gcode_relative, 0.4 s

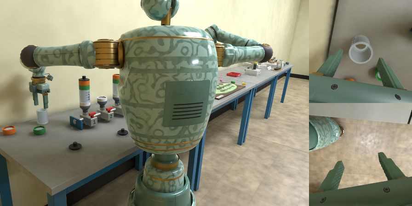R 318 -400 318, 0 0 -100, 74 -68 0, 73. L 527 502 108, 0 0 -100, -81 -58 0, 73. Base. Camera -839 431 542, 87 -38 -30, -38 -92 5

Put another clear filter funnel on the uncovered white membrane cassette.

T2 G91 G1 X0.6 Y-1.5 Z-33.8
